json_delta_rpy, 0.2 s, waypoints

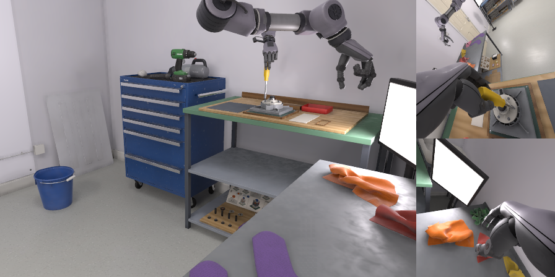R 380 -400 1120, 0 0 -100, 98 -18 0, 41, tips 15 19 124, 23 75 126, 5 75 125, -11 40 66, -27 38 59. L 395 452 1106, 7 -1 -100, 27 96 1, 19, tips 15 -28 124, 22 -64 125, 5 -62 125, -12 -43 56, -28 -40 50. Base. Camera -206 -1330 1243, 15 95 -29, 99 -15 1

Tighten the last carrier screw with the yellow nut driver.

{"right": {"position": {"x": -0.2, "y": 0.4, "z": -0.2}, "rotation": {"roll": 0.2, "pitch": 0.0, "yaw": -0.1}, "thumb": {"thumb_x": -0.4, "thumb_y": -0.1, "thumb_z": 0.3}, "index": {"index_x": 0.3, "index_y": 0.1, "index_z": 0.0}, "middle": {"middle_x": 0.0, "middle_y": 0.7, "middle_z": 0.0}, "ring": {"ring_x": -0.1, "ring_y": 0.0, "ring_z": 0.1}, "little": {"little_x": -0.3, "little_y": -0.1, "little_z": -0.3}}, "left": {"position": {"x": -0.7, "y": 0.1, "z": 0.2}, "rotation": {"roll": 0.3, "pitch": 0.0, "yaw": 28.7}, "grip": 0.05, "thumb": {"thumb_x": 4.8, "thumb_y": -35.9, "thumb_z": -15.9}, "index": {"index_x": -2.0, "index_y": 24.7, "index_z": -10.6}, "middle": {"middle_x": 0.0, "middle_y": 12.5, "middle_z": -6.3}, "ring": {"ring_x": 0.1, "ring_y": 0.0, "ring_z": -0.1}, "little": {"little_x": 0.2, "little_y": -0.1, "little_z": -0.1}}, "base": {"forward": 0.1, "left": 0.1, "turn_left": 0.0}}
